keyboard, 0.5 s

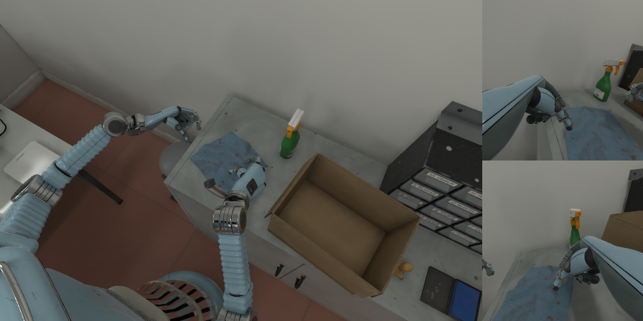R -14 804 373, -50 71 49, 76 8 65, 17, tips 17 57 128, 16 113 127, 7 69 81, -9 62 71, -21 61 62. L -180 822 514, 59 69 -43, -64 7 -77, 18, tips 16 -57 128, 16 -114 127, 7 -69 82, -9 -63 71, -21 -61 63. Camera 927, -1 90 44, 100 2 0

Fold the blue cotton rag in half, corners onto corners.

R> d2 f64 s6 l7 x5 thumb 0 3 -1 index 1 0 0 middle 0 -1 0 ring 0 1 0 little -1 0 -1 L> d44 f47 s5 i2 e9 j7 x7 thumb 0 1 1 index 0 1 0 ring -1 0 -1 little 1 0 0
